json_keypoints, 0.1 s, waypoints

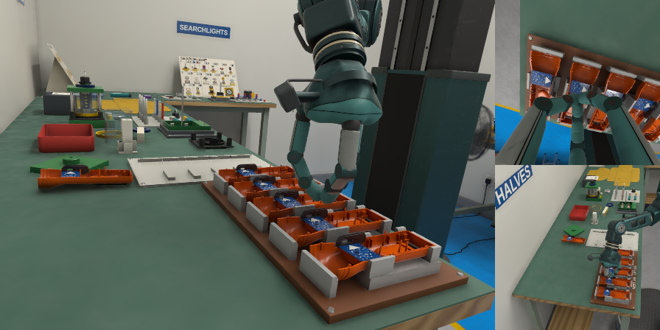R 287 275 79, 0 1 -100, -17 -99 -1, 0, tips 0 -5 150, 8 5 151, -8 4 151. Base. Camera 537 634 225, -35 -90 -27, -94 34 8
{"arm": {"points": [287.9, 274.1, 198.6, 289.1, 285.0, 78.7, 285.7, 265.2, 78.6], "thumb": [0.0, -5.3, 150.2], "index": [8.0, 4.6, 150.7], "middle": [-7.8, 4.5, 151.0]}, "base": [0.0, 0.0, 0.000]}

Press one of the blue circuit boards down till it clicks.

{"arm": {"points": [288.3, 272.6, 191.5, 290.4, 282.3, 71.5, 286.8, 262.6, 71.5], "thumb": [0.0, 0.5, 146.9], "index": [1.3, 0.6, 147.2], "middle": [-0.5, -0.1, 146.7]}, "base": [0.8, 0.0, 0.000]}
